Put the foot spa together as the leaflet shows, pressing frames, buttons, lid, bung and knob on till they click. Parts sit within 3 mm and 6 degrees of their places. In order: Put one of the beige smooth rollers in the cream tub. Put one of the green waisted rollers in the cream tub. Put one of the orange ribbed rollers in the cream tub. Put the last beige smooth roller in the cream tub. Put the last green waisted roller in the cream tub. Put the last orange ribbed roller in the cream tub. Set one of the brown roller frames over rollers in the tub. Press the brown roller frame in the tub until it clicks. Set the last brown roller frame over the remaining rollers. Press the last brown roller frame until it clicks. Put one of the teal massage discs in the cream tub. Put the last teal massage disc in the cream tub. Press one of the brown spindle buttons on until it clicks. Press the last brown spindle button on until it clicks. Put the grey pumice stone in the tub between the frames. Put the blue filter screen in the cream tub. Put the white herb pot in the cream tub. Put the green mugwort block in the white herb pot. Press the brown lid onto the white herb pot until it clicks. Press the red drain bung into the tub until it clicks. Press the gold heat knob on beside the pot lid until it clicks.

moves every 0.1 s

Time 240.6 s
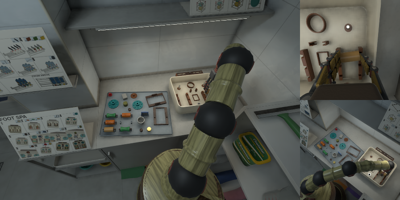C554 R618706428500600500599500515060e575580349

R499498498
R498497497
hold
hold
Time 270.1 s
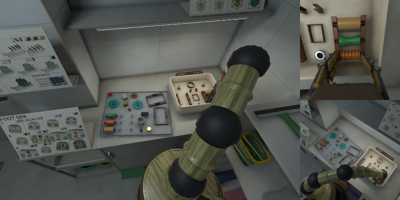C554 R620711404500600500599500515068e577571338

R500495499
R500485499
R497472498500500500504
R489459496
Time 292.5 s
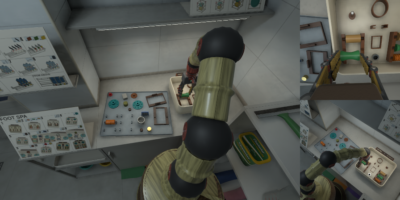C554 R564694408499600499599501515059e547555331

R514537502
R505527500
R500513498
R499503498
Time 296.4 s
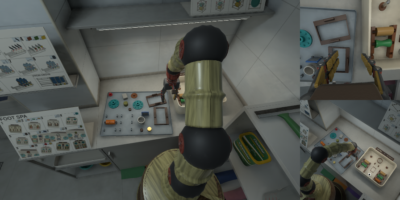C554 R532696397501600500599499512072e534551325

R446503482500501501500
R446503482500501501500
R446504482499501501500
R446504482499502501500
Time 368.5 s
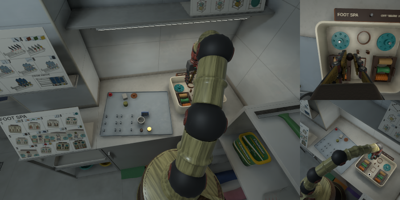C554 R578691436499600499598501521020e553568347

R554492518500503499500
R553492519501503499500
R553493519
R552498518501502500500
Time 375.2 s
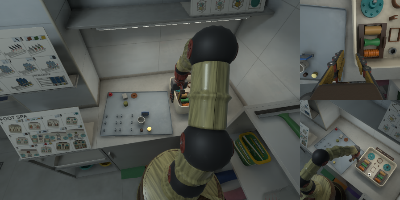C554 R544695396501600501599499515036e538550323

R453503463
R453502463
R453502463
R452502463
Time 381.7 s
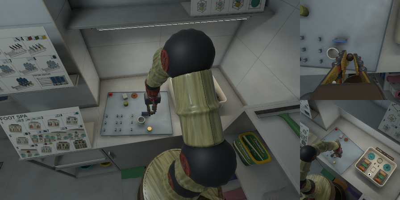C554 R507700375499600499599501515020e523547313

R539493544
R539493544
R538493544
R538494544
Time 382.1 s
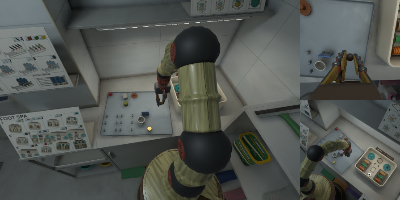C554 R522698393499600499599501515020e529550323

R538493544
R538493544
R537493544
R537493544
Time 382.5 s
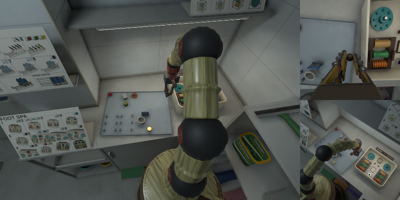C554 R537696412499600499599501515020e535555333

R537493544
R537493543
R536494543
R536496542
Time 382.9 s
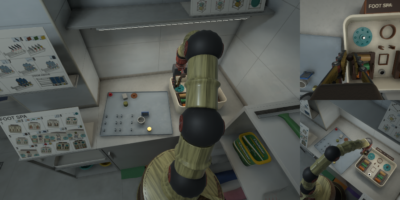C554 R551694428499600499599501515020e542563343

R533506538
R528518533
R519525521
R509524510
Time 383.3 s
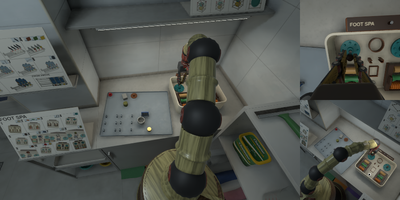C554 R562702441499600498599501515020e548575353

R501515501
hold
hold
R500498499
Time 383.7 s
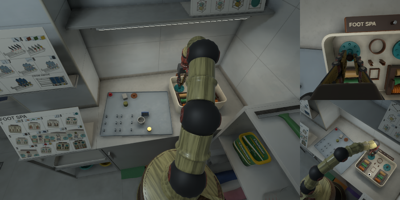C554 R563704442500600500599500515020e548577355

hold
R500501499
R499502498
R499503498
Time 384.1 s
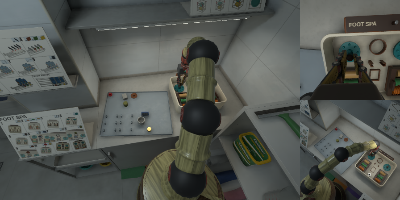C554 R562706442500600499599501515020e548577355

R499504499
R500504499
R500504499
R500503498
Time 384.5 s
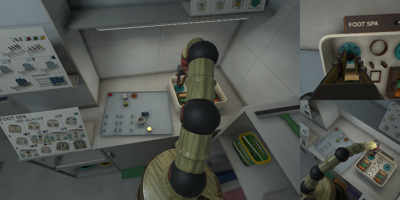C554 R563708442500600499599501515020e548579356

R500504498
R500506498
R500508498
R500510498
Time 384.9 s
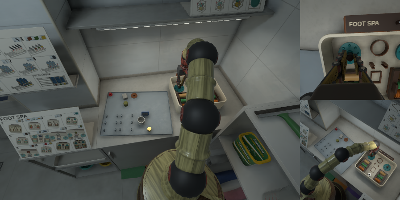C554 R563708443499600500599501515020e549580358

R500511498
hold
R500503499
R500501499
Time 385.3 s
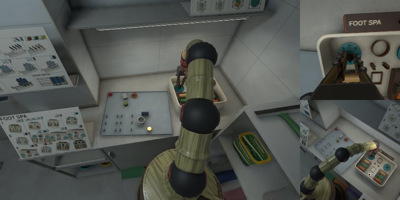C554 R563710443500600499599501515020e549581358

R500498499
R500497499
hold
hold
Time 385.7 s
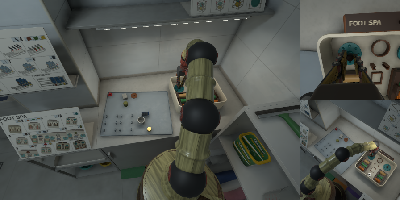C554 R562710442500600499599500515020e549580357

R500497499501499500510
hold
hold
hold
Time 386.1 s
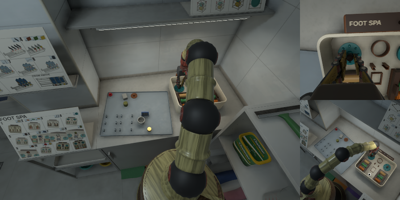C554 R562710442500600500599500516022e548580357

hold
hold
R500494498
R499484498
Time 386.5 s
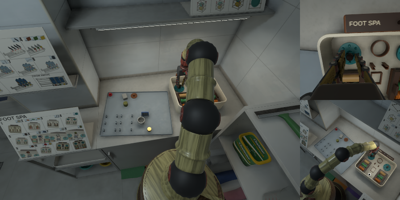C554 R562709442500600500599500516030e548580356

R496472498500500500520
R488460497
R476459494500499500500
R461471492500497500500
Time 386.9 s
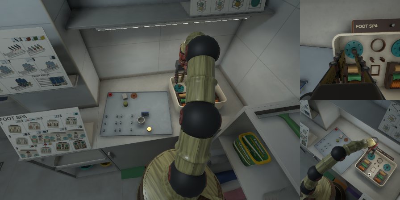C554 R556695441500600500599500517030e545571352

R449488489499496500500
R444501490499496500500
R444508490500497500500
R444510489500497501500
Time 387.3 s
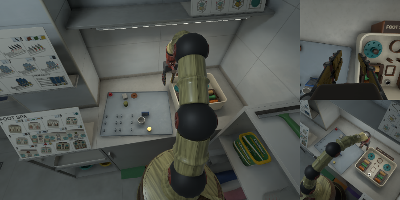C554 R537695438501600500598500521050e535568349

R444509489500496501500
R444508489500496501500
R444510488500496501500
R444510489500496501500
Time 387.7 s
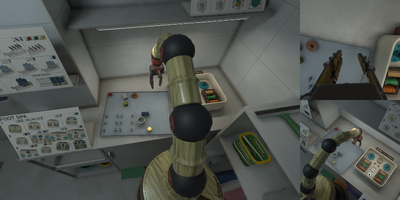C554 R511701433500600500596500527050e524569349

R445509489500496500500
R445509490500497500500
R444509489500497501500
R444510489500496501500
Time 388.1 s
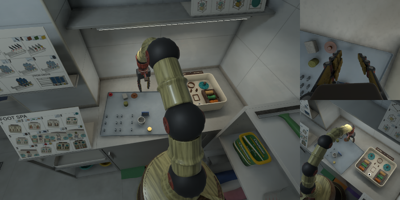C554 R488705429501600499595500532050e513572348

R444510489500496501500
R444509490501496501500
R445509489501496501500
R447508490500496501500
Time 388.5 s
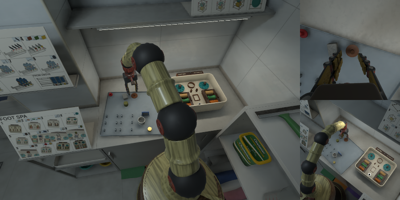C554 R466710426501600500593499537050e501576348

R453507491500497501500
R465506493500498501500
R479504494
R491500497
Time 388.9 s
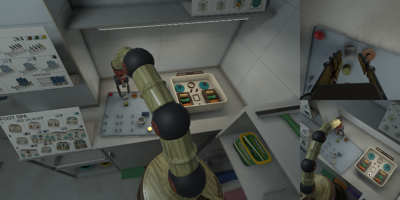C554 R453712423501600500592500540050e493580348

hold
hold
hold
R502505500
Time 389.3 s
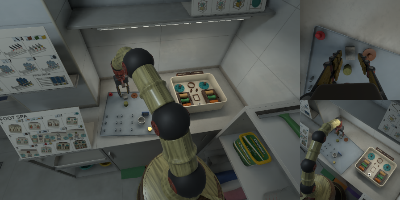C554 R452712423500600500592500539050e493580348

R502510501
R502514500
R501513500
R502512499
